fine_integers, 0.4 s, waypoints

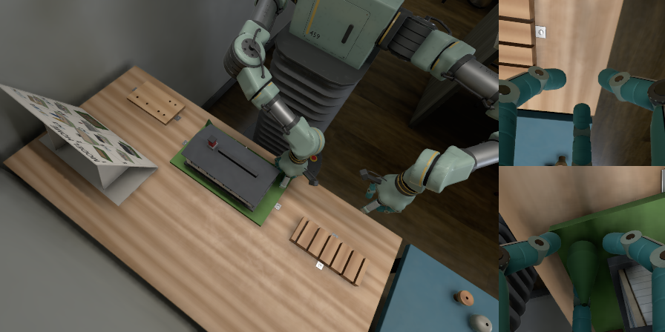R 449 130 38, 1 -1 -100, 68 -73 1, 44, tips 0 -30 146, 26 16 146, -26 15 146. L 443 387 180, 0 0 -100, -80 -61 0, 35, tips 0 26 146, 22 -13 146, -22 -13 146. Base. Camera 880 150 859, -42 -16 -89, -56 82 11
44885,12962,3813,29162,11408,159,4450,0,-3025,14595,2558,1555,14608,-2645,1530,14611,44300,38729,17951,28106,-13922,14,3469,0,2571,14619,2169,-1262,14610,-2186,-1261,14608,0,0,0

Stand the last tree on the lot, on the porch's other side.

44865,12990,8028,29162,11415,151,4510,0,-3052,14594,2658,1555,14708,-2639,1513,14688,44335,38734,17906,28109,-13928,4,3563,0,2604,14624,2152,-1259,14582,-2156,-1250,14555,1,-4,0
